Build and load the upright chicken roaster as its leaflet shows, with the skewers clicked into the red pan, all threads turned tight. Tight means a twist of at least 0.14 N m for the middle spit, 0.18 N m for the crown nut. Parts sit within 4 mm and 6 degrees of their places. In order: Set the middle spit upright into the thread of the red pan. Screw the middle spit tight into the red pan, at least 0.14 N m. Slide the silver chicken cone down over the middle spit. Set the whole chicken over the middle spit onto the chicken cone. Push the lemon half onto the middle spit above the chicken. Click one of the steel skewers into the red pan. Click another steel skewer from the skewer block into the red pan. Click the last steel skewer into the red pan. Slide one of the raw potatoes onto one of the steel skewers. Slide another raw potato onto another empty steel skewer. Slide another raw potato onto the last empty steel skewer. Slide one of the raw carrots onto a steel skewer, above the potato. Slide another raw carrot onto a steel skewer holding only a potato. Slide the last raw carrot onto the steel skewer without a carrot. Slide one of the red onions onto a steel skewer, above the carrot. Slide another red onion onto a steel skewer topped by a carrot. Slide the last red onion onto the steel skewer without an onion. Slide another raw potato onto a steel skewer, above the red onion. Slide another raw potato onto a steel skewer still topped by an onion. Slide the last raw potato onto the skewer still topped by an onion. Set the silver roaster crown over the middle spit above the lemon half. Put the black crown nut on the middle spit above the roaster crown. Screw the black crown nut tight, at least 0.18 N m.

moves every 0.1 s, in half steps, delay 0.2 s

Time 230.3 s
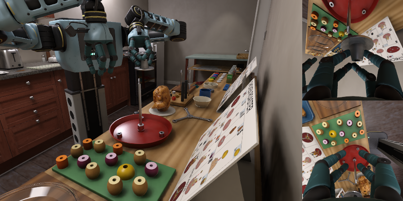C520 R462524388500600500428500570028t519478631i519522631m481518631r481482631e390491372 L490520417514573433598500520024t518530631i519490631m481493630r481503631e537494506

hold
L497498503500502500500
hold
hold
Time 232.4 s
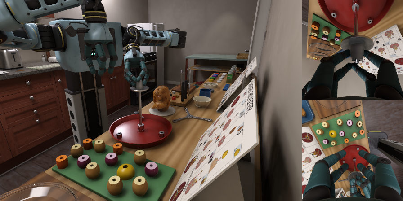C520 R462524388500600500428500570028t519478631i519522631m481518631r481482631e390491372 L487544416513573433598500519024t518530631i519490631m481493630r481503631e537507504

L499604504
L499602504
L499602504
L499598504
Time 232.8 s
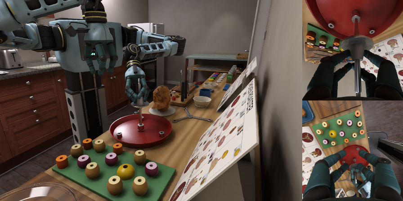C520 R462524388500600500428500570028t519478631i519522631m481518631r481482631e390491372 L487562416513573433598500519024t518530631i519490631m481493630r481503631e535515505

L499582504i500521489r500482489
L499560504
L499532502
hold
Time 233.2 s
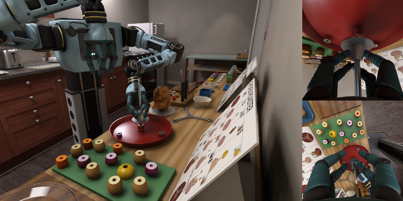C520 R462524388500600500428500570028t519478631i519522631m481518631r481482631e390491372 L487578416513573433598500519023t518530631i519490631m481493630r481503631e533523505

L499502502
hold
hold
Lt500494499i500511495m500509496r500491495
Lt501500500i500499500m500501500r500501500
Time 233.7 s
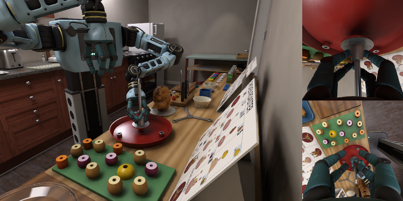C520 R462524388500600500428500570028t519478631i519522631m481518631r481482631e390491372 L487581416513573433598500519024t518530631i519490631m481492630r481503631e533524505

Lt500502500i500498500m500498500r500502500
Lt500504500i500496500m500496500r500503500
Lt500510500i500484500m500484500r500515500
Lt500511500i500480499m500479500r500525500
Lt500504500i500485500
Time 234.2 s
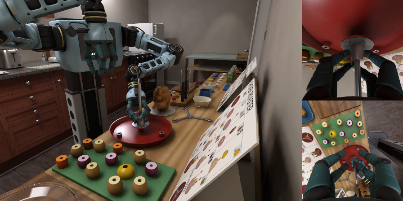C520 R462524388500600500428500570028t519478631i519522631m481518631r481482631e390491372 L487581416513573433598500519035t518535631i519484631m481487631r481509631e533524505

Lt500496500
Lt500492500
Lt500492500m500498500
hold
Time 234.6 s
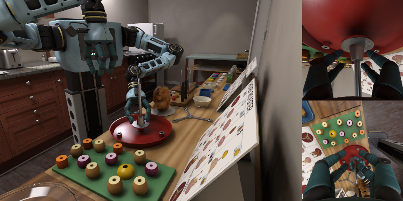C520 R462524388500600500428500570028t519478631i519522631m481518631r481482631e390491372 L487581416513573433598500519051t518536631i519469631m481470631r481530631e533524505

hold
hold
R520498535506496496500t500496500i500505500m500509500r500491500 L492488533516500503500t500494500i500505500m500505500r500495500
R539500569510494489500t500484500i500517500m500520500r500479500 L491476567530500506500t500489500
R561500604516490485500t500473500i500528500m500531500r500469500e551498505 L506468591539496510500t500501500i500505500m500505500r500495500
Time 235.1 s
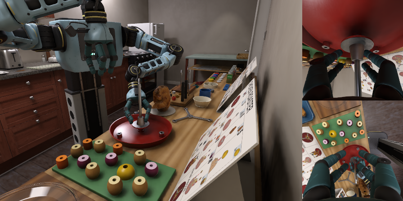C520 R462524388500600500428500570028t519477631i519522631m481519631r481482631e391491372 L487581417513573433598500519046t518532631i519469631m481469631r481531631e533523506

R571500623519490481500t500466500i500536500m500537500r500463500 L535466597539492510500i500506500m500505500r500494500e527444550
R576500633522488480500t500475499 L577470581531486507500i500506500m500505500r500494500
R578504634524488481500t500486499 L614474562521480505500t500497499i500503499m500502499r500497499
R576516631524488481500 L640480541514476503500t500489498i500510497m500510497r500490497
